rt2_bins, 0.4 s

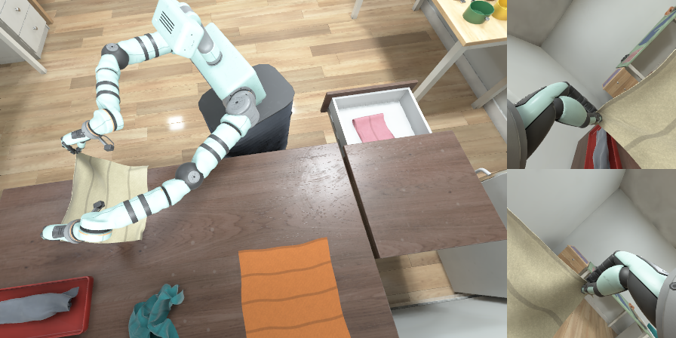R 713 31 1023, 54 -14 -83, 80 -22 56, 0, tips 11 32 106, 14 41 105, 3 41 106. L 838 297 1024, 51 -23 -83, -75 35 -56, 0, tips 13 -34 105, 14 -42 105, 4 -38 105. Base. Camera 360 721 1756, -18 -35 -92, -84 54 -4

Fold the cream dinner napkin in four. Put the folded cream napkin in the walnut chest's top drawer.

0 131 127 133 128 126 128 255 128 128 128 128 128 128 128 128 128 132 127 133 127 126 128 255 128 128 128 128 128 128 128 128 128 128 128 128
